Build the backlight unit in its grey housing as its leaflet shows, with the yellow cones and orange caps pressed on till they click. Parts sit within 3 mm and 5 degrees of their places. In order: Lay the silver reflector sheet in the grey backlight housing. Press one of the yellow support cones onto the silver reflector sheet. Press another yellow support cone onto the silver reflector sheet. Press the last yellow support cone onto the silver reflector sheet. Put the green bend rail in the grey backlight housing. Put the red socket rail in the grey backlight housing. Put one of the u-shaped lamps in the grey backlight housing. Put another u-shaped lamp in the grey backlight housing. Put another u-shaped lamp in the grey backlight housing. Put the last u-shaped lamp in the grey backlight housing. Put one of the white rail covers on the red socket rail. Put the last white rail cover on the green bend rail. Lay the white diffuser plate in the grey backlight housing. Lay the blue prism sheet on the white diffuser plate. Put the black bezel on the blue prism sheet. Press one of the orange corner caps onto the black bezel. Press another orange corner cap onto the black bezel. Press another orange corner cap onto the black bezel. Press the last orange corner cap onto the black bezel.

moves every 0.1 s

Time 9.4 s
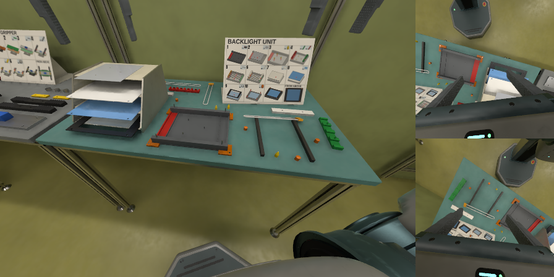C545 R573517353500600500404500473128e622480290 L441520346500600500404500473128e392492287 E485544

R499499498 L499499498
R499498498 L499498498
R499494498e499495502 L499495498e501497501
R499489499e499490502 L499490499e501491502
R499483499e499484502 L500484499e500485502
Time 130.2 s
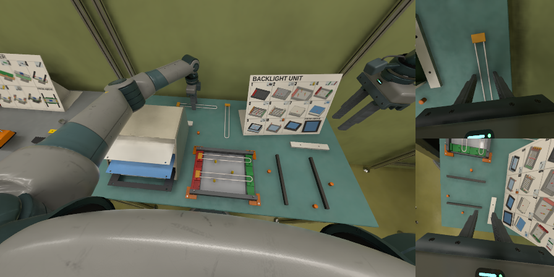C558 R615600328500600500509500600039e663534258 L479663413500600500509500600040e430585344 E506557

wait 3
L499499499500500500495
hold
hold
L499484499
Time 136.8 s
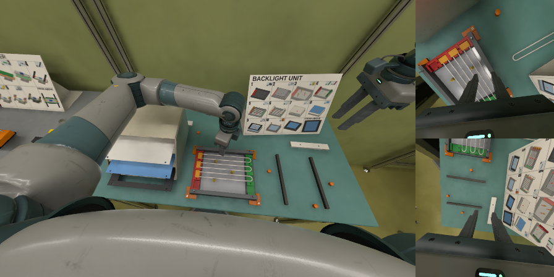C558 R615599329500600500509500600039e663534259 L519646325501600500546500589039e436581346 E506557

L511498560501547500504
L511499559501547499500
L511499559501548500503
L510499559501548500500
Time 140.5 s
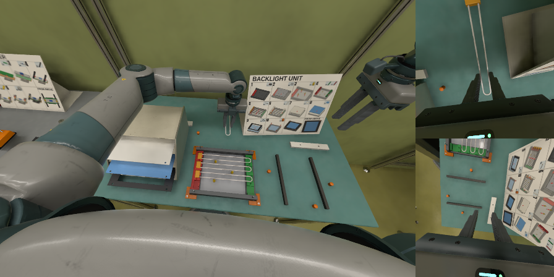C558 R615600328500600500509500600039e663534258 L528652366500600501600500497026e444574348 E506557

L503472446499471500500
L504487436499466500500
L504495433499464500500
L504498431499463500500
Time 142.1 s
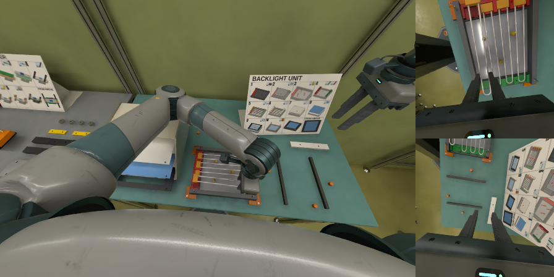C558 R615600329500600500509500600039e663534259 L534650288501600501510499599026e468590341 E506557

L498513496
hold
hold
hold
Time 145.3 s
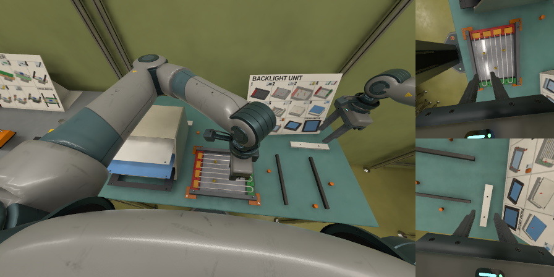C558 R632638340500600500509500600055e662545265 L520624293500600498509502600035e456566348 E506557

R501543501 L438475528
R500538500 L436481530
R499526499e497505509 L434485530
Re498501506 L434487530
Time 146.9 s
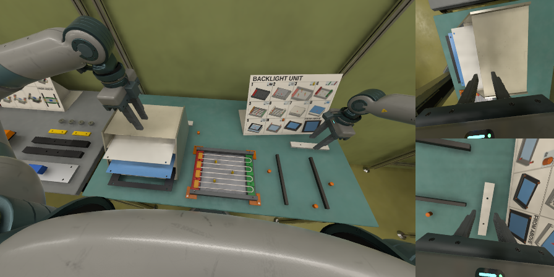C558 R633653340500600501509499600053e662550268 L438605333501600499508501600039e358555309 E506557

L435487531
L435487530501500501504
L438488529
L444490526501500501497
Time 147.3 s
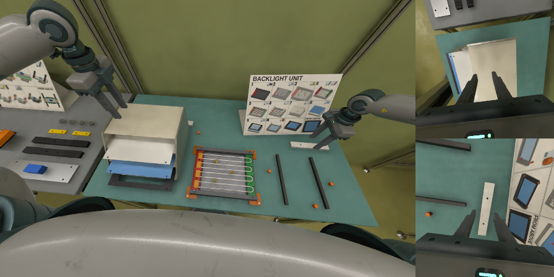C558 R633653341500600501509499600053e662550269 L417601343501600499509501600043e349554296 E506557

L461493518
hold
L494498502501500501507
L500499500
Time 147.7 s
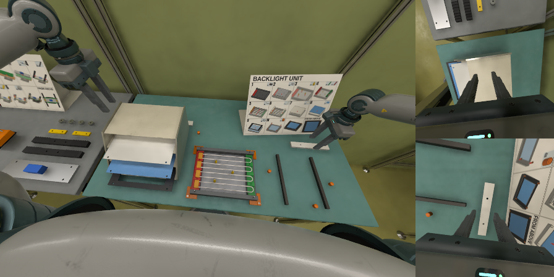C558 R633653341500600501509500600053e662550269 L407600347500600500509500600040e347554291 E506557

hold
hold
hold
hold
R500509500
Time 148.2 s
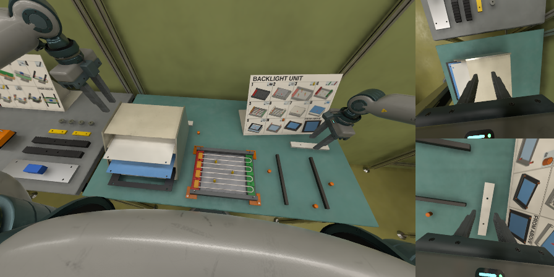C558 R633653341500600501509500600053e662550269 L407600347500600500509500600040e347554292 E506557

R500520501499500500500
R500527501
R500526501
R500517500
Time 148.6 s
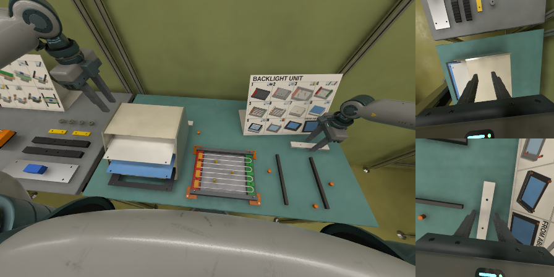C558 R633660341500600499509501600053e661552272 L407600347500600500509500600040e347554292 E506557

Re499508503 Le502500502
hold
hold
hold
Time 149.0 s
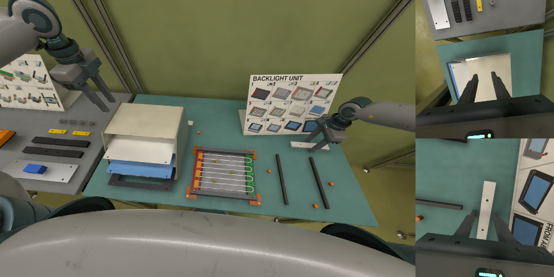C558 R633662341500600499509501600053e661554272 L407599347500600500509500600040e347554292 E506557

R500499499501500500470
hold
hold
hold
hold
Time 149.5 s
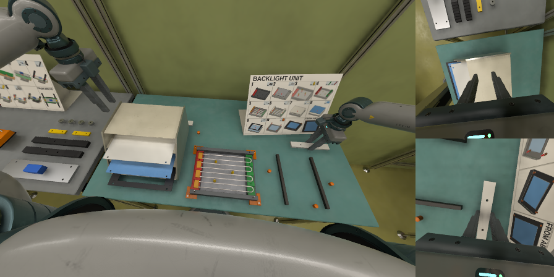C558 R633662341500600500509500600030e661554272 L407599347500600500509500600040e347554292 E506557

R500499499500500500492
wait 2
R499483499
R496467499500499500500
R483452496500495499500
R468451491500490499500
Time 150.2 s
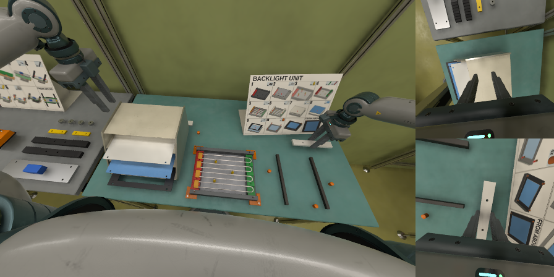C558 R632655341500600500507500600030e662551269 L407599347500600500509500600040e346554291 E506557

R450462488500484499500e497485507
R437478485500480499500e492487519
R430491484500478499500
R427498483500477499500
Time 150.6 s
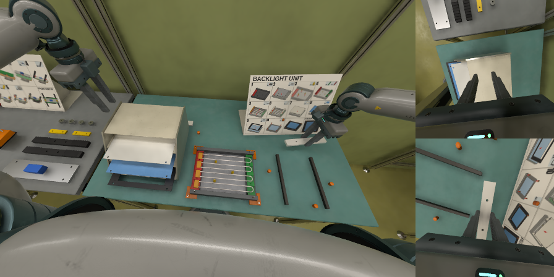C558 R617646338502600501491499600030e661547273 L407599348500600500509500600040e347554292 E506557

R426498483500477500500
R426499482500477500500
R426499482501477500500e472497549 L500499498
R426500482501476500500e467495553
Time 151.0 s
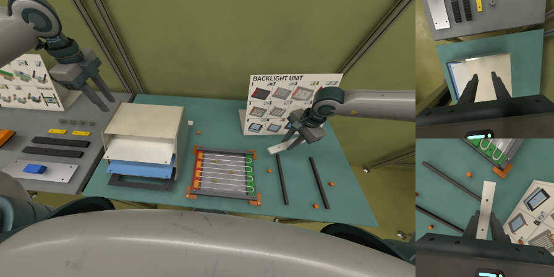C558 R593645332503600502465499594030e654546286 L407599347500600500509500600040e347554292 E506557

R426499483501476500500
R426499482500477500500
R426499482500477500500
R427499482500477500500e444503557
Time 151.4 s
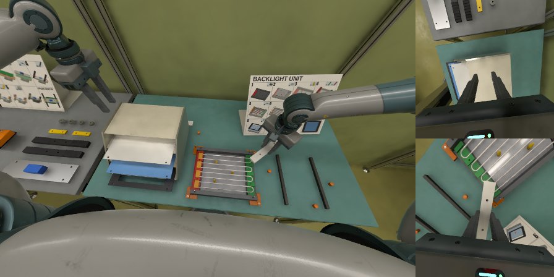C558 R569646326503600503442499581030e640546305 L407600347500600500509500600040e347554291 E506557

R427499482501477500500e437503556
R426499482501477500500e431503554
R426499482501477500500e427504550
R427499482501476500500e422503545
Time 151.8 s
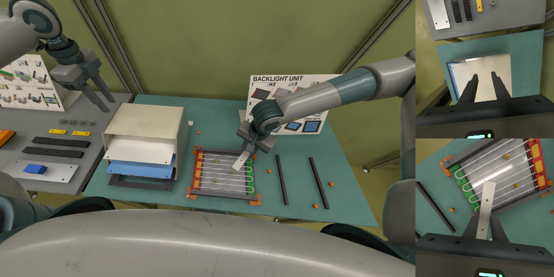C558 R545645321503600505423499564030e618547323 L407600347500600500509500600040e347554291 E506557

R427499482501476500500
R427499482500477500500
R427499482500477500500
R427499482501477500500e417502522
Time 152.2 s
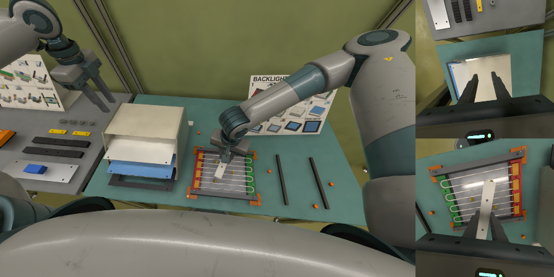C558 R518646315502600506407500538030e592548335 L407600347500600500509500600040e347554291 E506557

R427499482501477500500
R430501483501478500500
R445511486501483500500
R465521490501488500500
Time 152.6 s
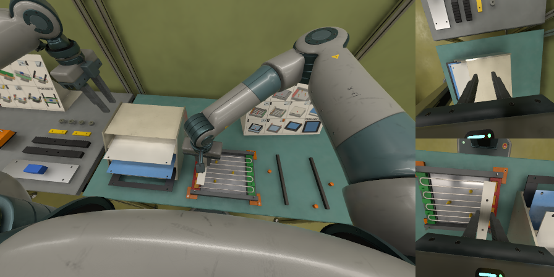C558 R495647309502600507401501514030e566550339 L407600347500600500509500600040e348554291 E506557

R484521495
hold
hold
hold
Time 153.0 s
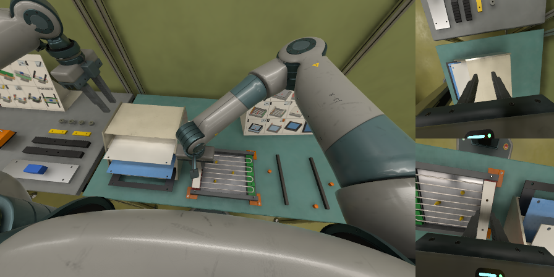C558 R491652308501600508400500509030e560554339 L408600347500600500509500600040e347554291 E506557

R500499499500500500500
hold
R500501499
R501503498
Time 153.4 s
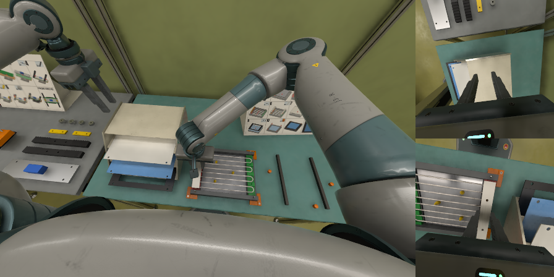C558 R491652308501600508400500509030e560554339 L407600347500600500509500600040e348554291 E506557

R501505497
R501505497499501500500
R501505496
R501505496497501500500
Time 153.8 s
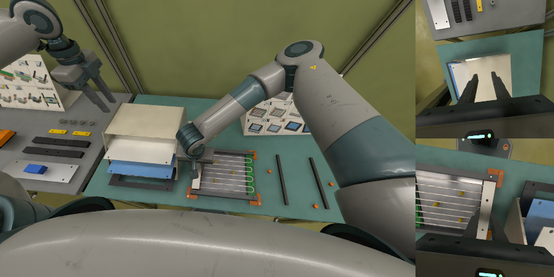C558 R491654308501600507400501509030e560556339 L407600347500600500509500600040e347554291 E506557

R501506496496500500500
R501506497494500501500
R500506498494500501500
R501506499
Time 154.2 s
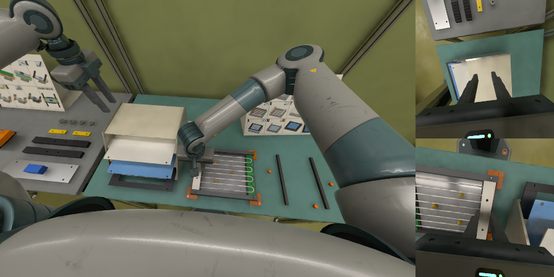C558 R491656307501600502400501509030e562558339 L407600347500600500509500600040e347554291 E506557

R501506499
R501506499
R501505499
hold
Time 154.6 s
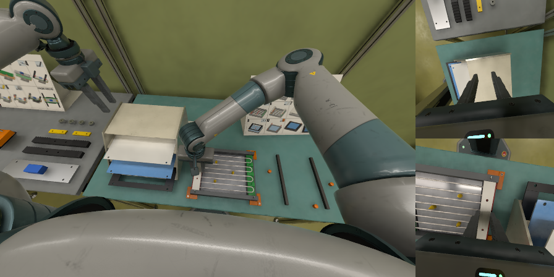C558 R491658307501600500400501509030e563560339 L407600347500600500509500600040e347554291 E506557

hold
hold
R501499499
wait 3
R501499499500500500514
R501499499500500500508
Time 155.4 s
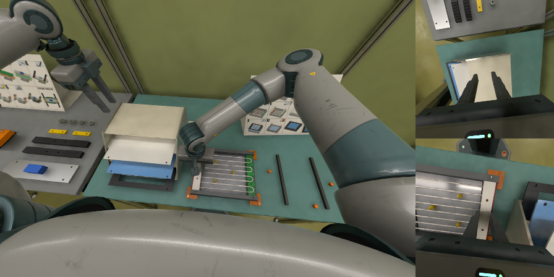C558 R491658307501600500400501509030e563560339 L407600347500600500509500600040e347554291 E506557

hold
hold
R500494499
R500481499
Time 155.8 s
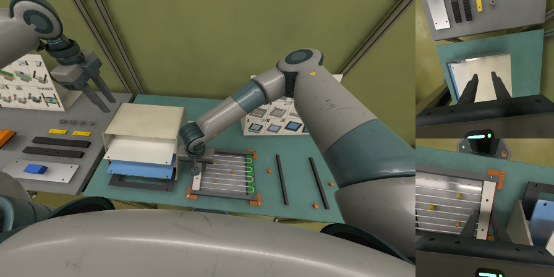C558 R491658307501600500400501509038e563560339 L407600347500600500509500600040e347554291 E506557

R502468506499503501500
R505464522498511502500
R509469540496519503500
R512481554495527504500
